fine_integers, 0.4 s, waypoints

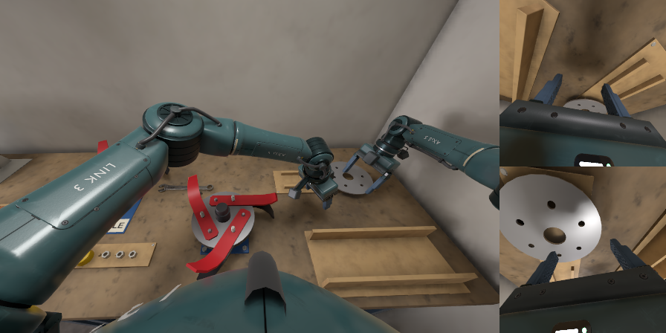R 559 -357 65, -13 31 -94, -91 -40 -1, 98. L 467 -191 78, 16 -30 -94, 89 46 1, 74. Base. Camera 112 5 528, 73 4 -69, 6 -100 0
55855,-35656,6462,-24477,15924,4201,9815,46688,-19108,7763,14738,24168,-2515,7400,0,0,0

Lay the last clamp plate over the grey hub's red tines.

56738,-37006,6262,-25211,14846,4411,9815,47172,-20482,6163,14399,24269,-2385,7400,-10,21,2
